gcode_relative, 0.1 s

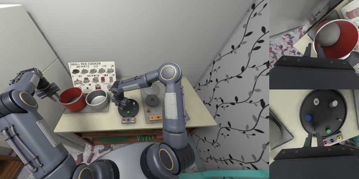R 448 -11 880, 0 0 -100, -57 -82 0, 17. L 578 438 965, -1 0 -100, 55 -83 0, 18. Base. Head -14 47. Camera 51 -18 1505, 66 -17 -74, -25 -97 0

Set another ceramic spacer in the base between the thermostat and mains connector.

T1 G91 G1 X0.1 Y-0.5 Z-0.4 A0.0 B0.0 C0.0 S0.0
